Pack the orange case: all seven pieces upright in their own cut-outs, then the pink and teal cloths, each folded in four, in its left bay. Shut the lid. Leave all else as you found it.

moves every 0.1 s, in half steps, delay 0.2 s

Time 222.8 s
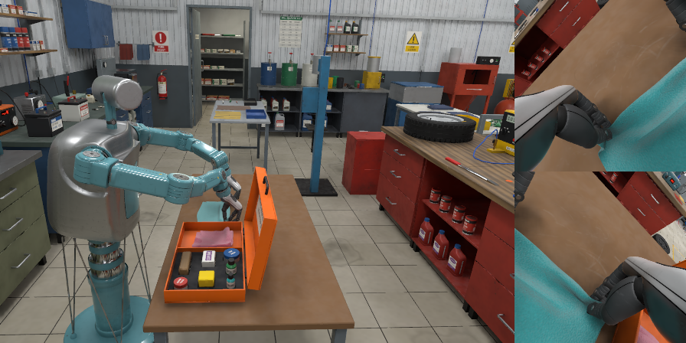C520 R472691611474597498596526506005t515532624i521549625m504555626e433625544 L469691662474597499404474495002t515463624i522447626m504445625e405628712

Ri500526496m501520498 Lt500516499i499477496m500484498
Ri500521496m501515498 Li499481497m500487499
Ri500519497m501513499 Li499481497m500488499
Ri500515498m500510500 Li500485498m500490499
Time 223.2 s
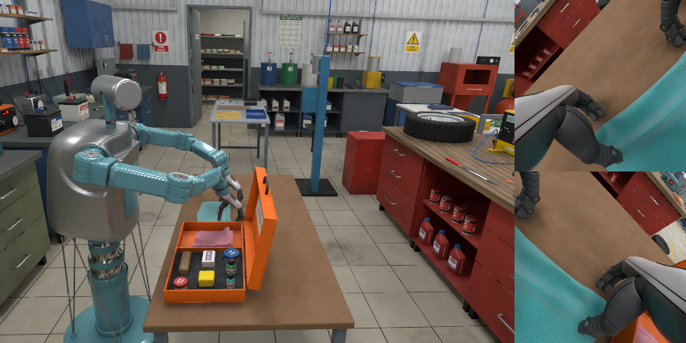C520 R472690612475597499597525506064t515505624i521583625m504586625e433624543 L469690662475597499403475495064t515495625i521417625m504415625e405628712

Rm500508500
hold
Ri500508500m500506501 Li500494500m501497501
Ri500507500m500505501 Li500495500
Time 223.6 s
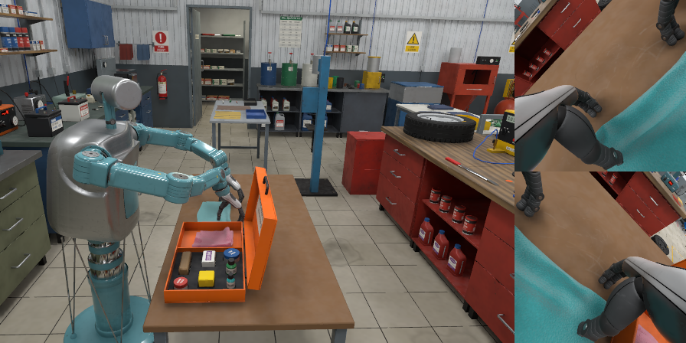C520 R472690612475597499597525506074t515504624i521593624m505592624e433624543 L469690662475597499403475495074t515496624i521407624m504407624e405628712

Ri500506501m499504502 Lm500498502
R508510498 L508508503i500496500m500499501
R518508498i501505500m499503501 L516506501i500497500m500499501
R527508499i501506500m500503501 L525504502i500499501m500499501
R530506499 L529502503
R529504500i500505500m500502501 L529500503i501499501
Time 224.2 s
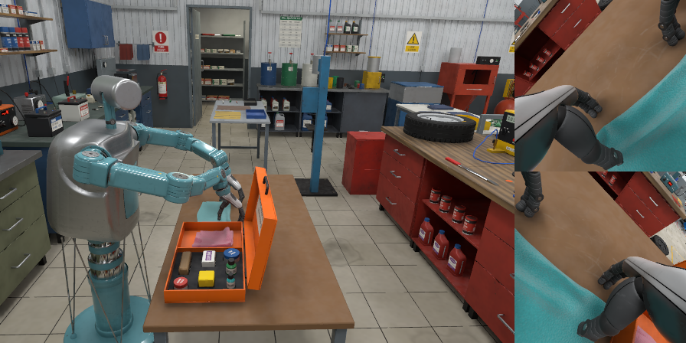C520 R473690612475597499597525506073t515504624i521592625m504592625e433624544 L470690662475597499403475495073t515496624i521407625m504409625e406628711

R529502500i500504499 L532498503i501499500m500499500
R526488501500500500500i500502499e501486513 L528484502498500499500e514486490
R520466499501500496500i500501499m500501500e504476501 L519462501499500494500i500501500m500501500
R511448502500496493500i500496500m500498499e506470492 L506446499500504493500i500503500m500502500
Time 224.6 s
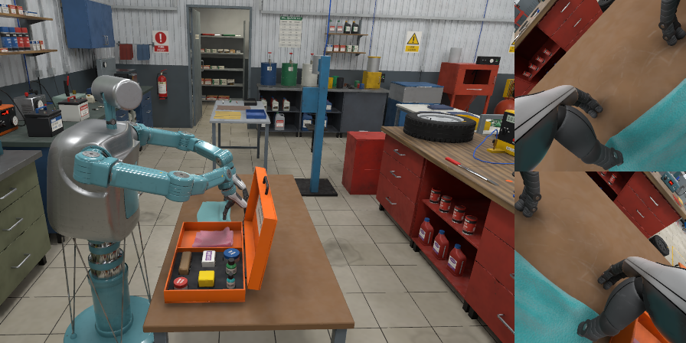C520 R479689612475597499597525506074t515504624i521594626m504592626e433624547 L476690663474597499404474495073t515496624i521407626m504408626e409628708

R501444506501490491500i500495500m500497499e506470487 L493442493501510491500
R497454512503482492500 L485456487501520491500
R492472516503472495500 L475474480498528492500
R488486518504466498500m500499500 L467488477497534493500
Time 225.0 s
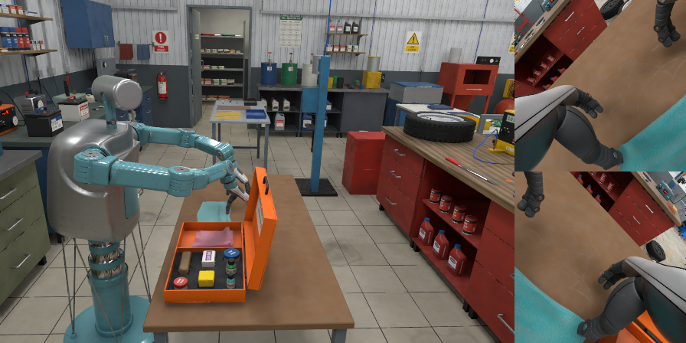C520 R482680613479598498597521509072t515504624i521592625m504591625e435618546 L478680662479598499402479498072t515496624i521409626m504410626e409623710

R489492519504464498500 L465492476499536494500
R488492521505464496500 L465492476499536494500
R486492520505464496500i500499501 L467492477498536496500
R486492520505464496500 L467492477496536495500
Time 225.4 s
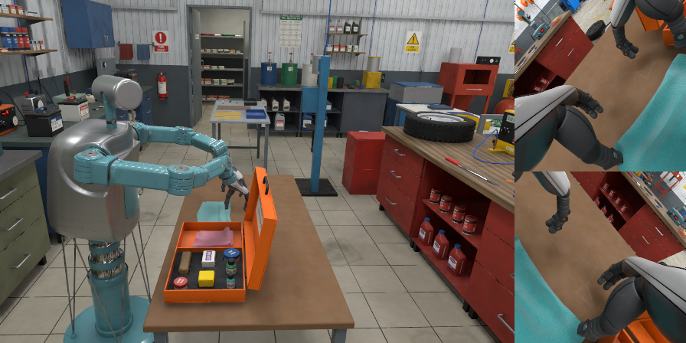C520 R480676617483599496592517535071t515504624i521590625m504590625e435617543 L471676657485599503404485524071t515496624i522410625m504410626e404622715

R489492519505464496500 L467492477497536493500
R489492519504464498500 L467492477499536494500
R488490518504464498500 L467490477499536494500
R488490521505464496500e500496500 L465492476499536494500
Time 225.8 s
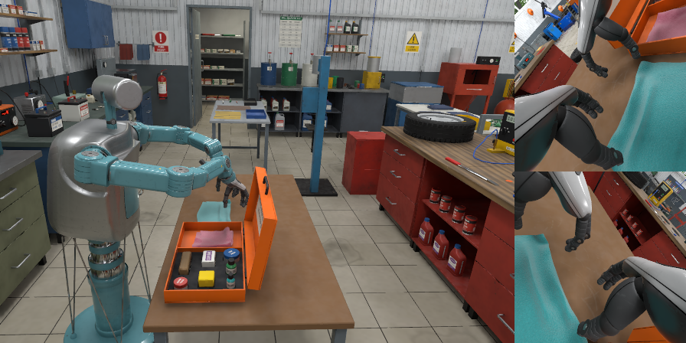C520 R477674621487599496580513558070t515504624i521589626m504590625e435618542 L464674653491599505413490549071t515496624i522410625m504410626e401621718

R489492519505466496500 L464492478499536494500
R489492519505466496500 L466492479498536496500
R486492520505464496500 L467492477496536495500
R486492520504464498500 L467492477497536493500
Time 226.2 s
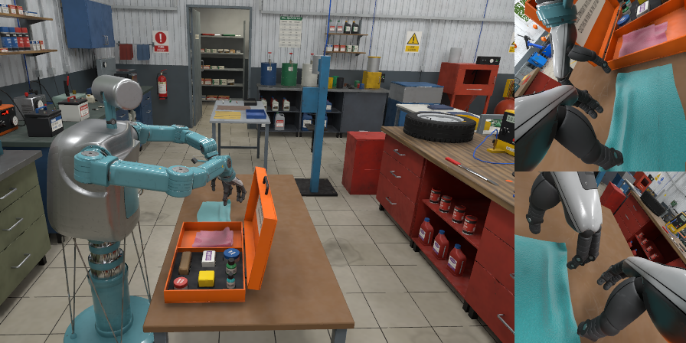C520 R475672625491599496565509576070t515504624i521589626m504590625e435617542 L458672649497600506427493568071t515496624i522410625m504410626e399621720

R486490520504464498500 L467492477499536494500e495492507
R486492520505464496500 L467490477499536494500
R489492519505464496500 L467490477499536494500
R489492519505464496500 L466490479499536494500
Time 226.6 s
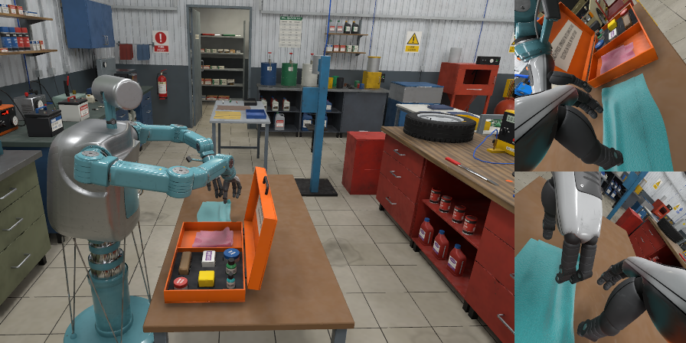C520 R473670629494600497543506590070t515504624i521589626m504590625e434619544 L451670644503600505447497585071t515496624i522410625m504410626e397620721

R489490519503464495500 L466492479497536493500
R488492518502464497500 L466492479497534493500
R488492518504466498500 L469492479498534496500
R490494515504472498500 L474494482499530497500
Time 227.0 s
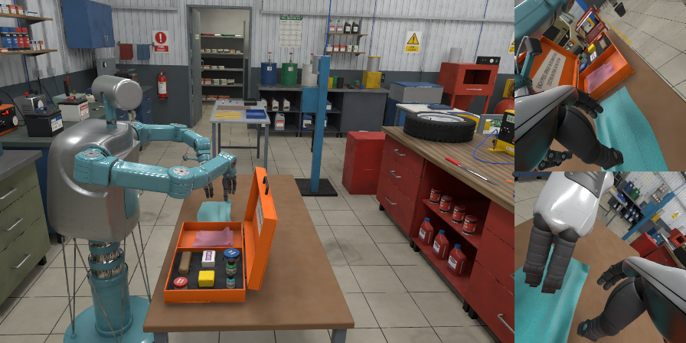C520 R470668633498600499518501598070t515504624i521589626m504590625e434620548 L444668639509600502471500596071t515496624i522410625m504410626e397620722

R493496510502478497500 L480496486499522497500
R495496507501486498500 L487498494499512497500
R498498503 L495498497
hold
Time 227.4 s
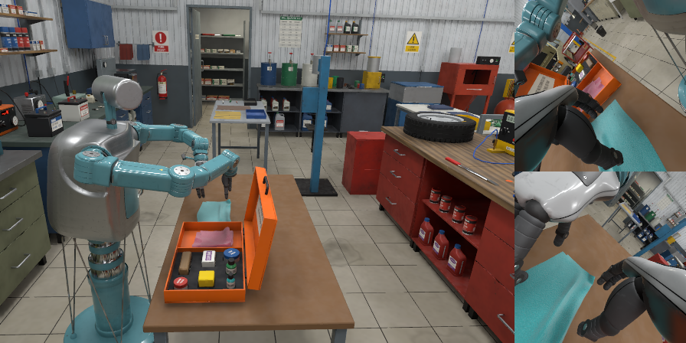C520 R469667636500600501497499600070t515504624i521589626m504590625e433621552 L439667635512599499492502600071t515496624i522410625m504410626e397620721

hold
hold
L509518501
L518538502
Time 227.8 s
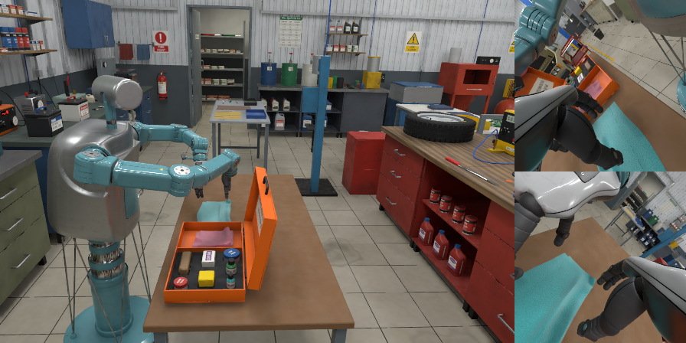C520 R468667637500600501494499600070t515504624i521589626m504590625e433621553 L438666635513599499494502600071t515496624i522410625m504410626e397620721

L529562503
L537578503e511528483
L534582504e512528482
L525576502
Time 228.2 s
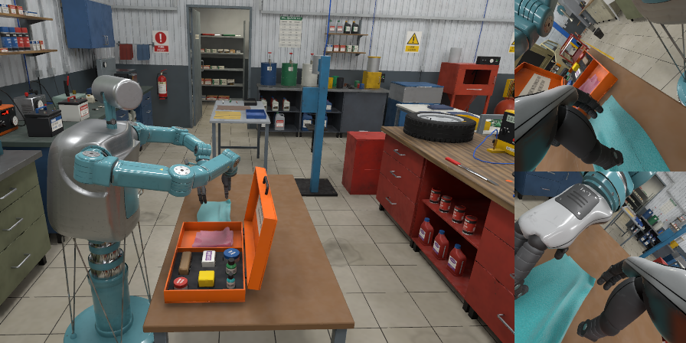C520 R468667637500600501494499600070t515504624i521589626m504590625e433621553 L443676635512599499494502600071t515496624i522410625m504410626e398624720

L513560502
L504544501
L500524500
hold
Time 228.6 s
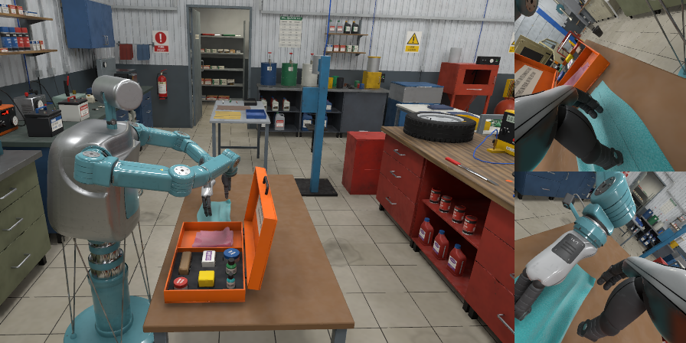C520 R468667637500600501494499600070t515504624i521589626m504590625e433621553 L447692636512599499494502600071t515496624i522410625m504410626e400631716

L490502500t500499500
L481502499i499501500
L474502499t501499500
L474502499t502499500
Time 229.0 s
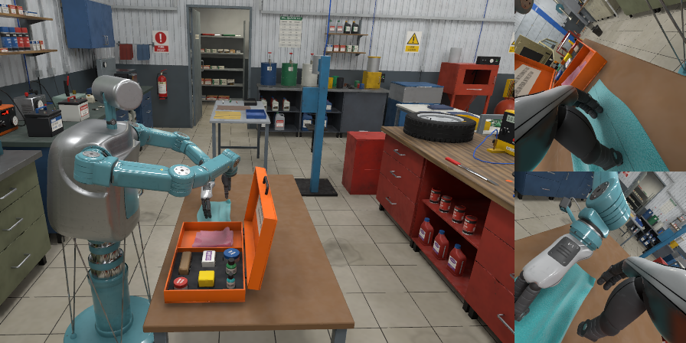C520 R468667637500600501494499600070t515504624i521589626m504590625e433621553 L446692636513599499494502600071t514496624i521410625m504410626e399631716

L484502499
L494500501
L497486501t503500500
L498468499i501500500
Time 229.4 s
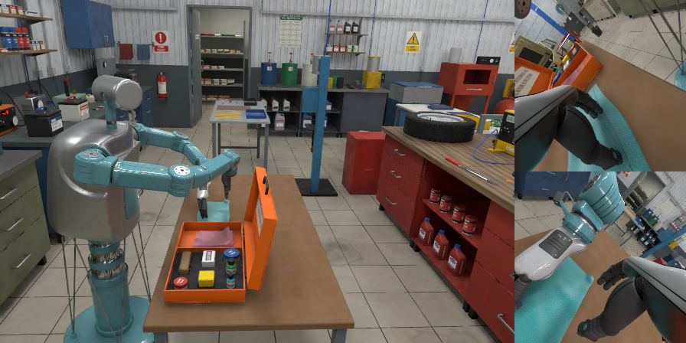C520 R468667637500600501494499600070t515504624i521589626m504590625e433621553 L442692635513599499494502600070t514496624i520411625m504410626e397631718

L497446498t501500500
L493428500t499500500
L488418499
L484416499e500460510
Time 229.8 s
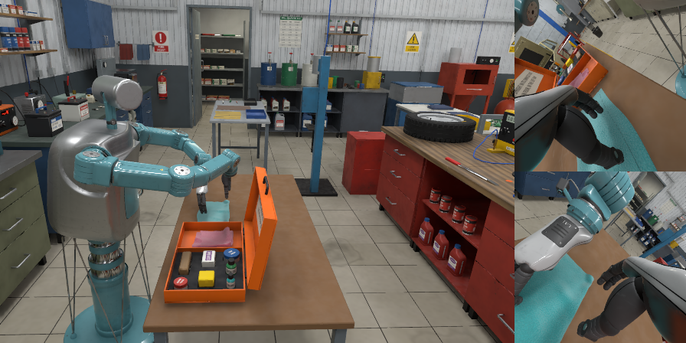C520 R468667637500600501494499600070t515504624i521589626m504590625e433621553 L442684635513599499494502600070t516495624i521411625m504410626e397629719

L485432497e502464508
L489454498
L496478499
L500492500
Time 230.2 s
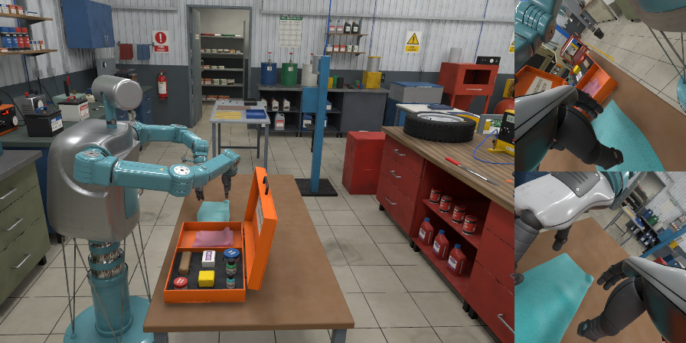C520 R468667637500600501494499600070t515504624i521589626m504590625e433621553 L438668635513599499494502600070t515495624i521411625m504410626e397620721

hold
hold
R498504499 L498516499
R496508499 L497538501
R490514500 L496564499
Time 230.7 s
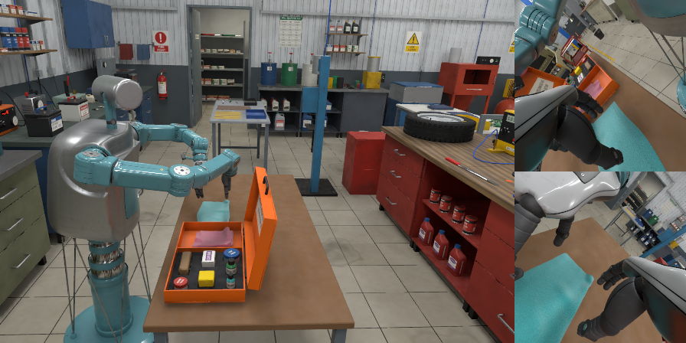C520 R468667637500600501494499600070t515504624i521589626m504590625e433621553 L438667635513599499494502600070t515495624i521411625m504410626e397620721

R486518500e501504488 L493580500
R484520499 L496586499
R487518498 L497580501
R488516499 L497562501
